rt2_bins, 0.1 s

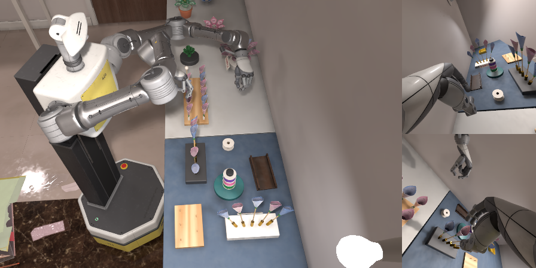R 387 185 317, 16 -36 -92, 97 22 8, 47, tips 13 19 134, 26 82 135, 7 82 135, -11 44 71. L 622 365 244, -4 -34 -94, -64 73 -24, 4, tips 17 -36 122, 18 -65 124, 7 -47 80, -11 -44 71. Base. Camera 811 -779 1397, -20 57 -79, 96 29 -3

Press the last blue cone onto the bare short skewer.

0 126 129 131 128 129 128 138 128 128 128 128 128 128 128 128 128 128 128 128 128 128 128 128 128 128 244 128 128 128 128 128 128 128 128 128 128 128 128 128 128 128
